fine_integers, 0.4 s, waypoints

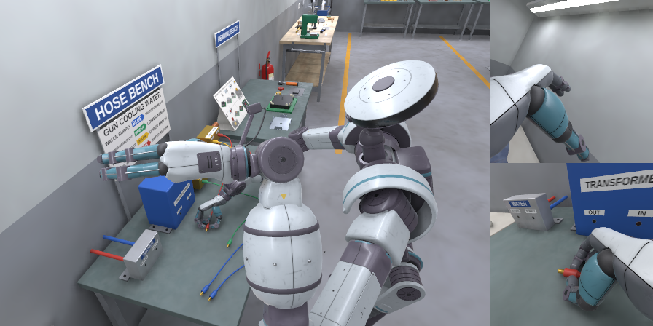R 718 -12 0, -8 64 -77, 99 12 0, 4, tips 24 39 133, 27 72 135, 9 55 89. L 569 493 754, 95 -16 -28, -27 -87 -41, 119, tips 21 14 152, 30 -130 154, 6 -130 154. Base. Camera 255 886 1058, 23 -79 -57, -97 -26 -4
71793,-1199,15,-16969,-19061,-6142,401,2427,3898,13280,2728,7210,13494,897,5469,8928,56857,49289,75434,-22806,7197,-17668,11900,2138,1350,15194,2992,-12960,15360,576,-13011,15448,0,0,0

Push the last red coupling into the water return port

71836,-1183,1852,-16966,-19060,-6158,0,2429,4364,13129,2754,6832,13341,893,5475,8398,56870,49294,75436,-22805,7195,-17668,11900,2134,1348,15194,2992,-12955,15361,576,-13006,15449,-7,-8,1
